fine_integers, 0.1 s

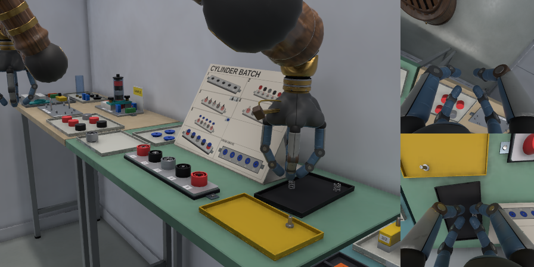R 668 -294 67, -1 0 -100, 74 67 -1, 23, tips 0 -21 179, 21 0 179, 0 21 179, -21 0 179. L 285 658 125, 0 0 -100, -96 26 0, 47, tips 0 33 179, 33 0 179, 0 -34 179, -34 0 179. Base. Camera 11 -828 371, 58 77 -26, 80 -60 1
66845,-29398,6706,-12692,-28633,63,2306,0,-2139,17876,2127,-10,17910,26,2127,17862,-2146,-11,17907,28526,65805,12454,19035,-24959,14,4728,0,3329,17851,3321,-11,17867,18,-3359,17895,-3357,45,17893,0,0,0

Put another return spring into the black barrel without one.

70044,-28178,6078,-12749,-28677,61,2301,0,-2061,17897,2054,-10,17937,26,2082,17880,-2133,-10,17909,28602,65863,12386,19034,-24955,11,4736,0,3281,17849,3289,-11,17861,18,-3312,17893,-3366,45,17888,2,-5,0
